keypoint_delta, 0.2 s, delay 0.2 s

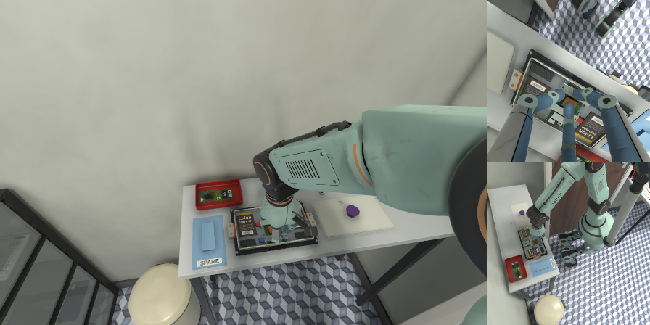R 101 542 313, 14 99 2, -98 14 -15, 16, tips 0 -16 147, 14 8 147, -14 8 147. Base. Camera 1390, 0 68 73, 100 0 0

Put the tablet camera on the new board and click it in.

R516487510466507494465497494t500500500i500500499m500500500 B500500500
